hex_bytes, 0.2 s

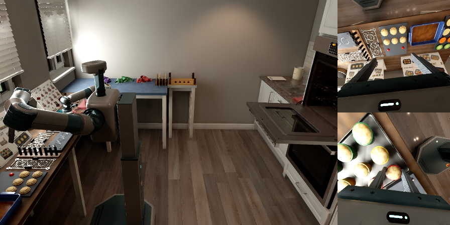R -863 1029 1890, 0 100 0, 71 -1 -71, 54. L -862 701 1205, -33 94 0, 1 0 -100, 126. Base. Camera 1057, 0 42 91, 100 -1 0

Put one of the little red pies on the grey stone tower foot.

7FE8027C9800800800985800800800800800800035800800800
